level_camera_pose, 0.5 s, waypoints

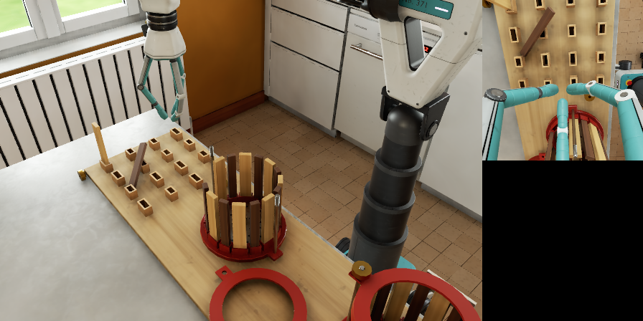R -168 528 834, -3 100 -3, 99 4 10, 13, tips 0 -13 200, 11 6 199, -11 6 199. Base. Camera 1635, -1 62 78, 100 2 0
R458632458497600497599504510013t500500500i500500500m500500500 B500500500

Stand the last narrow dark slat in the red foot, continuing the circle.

R438639471495597474570522568032t500491500i508505500m492505500
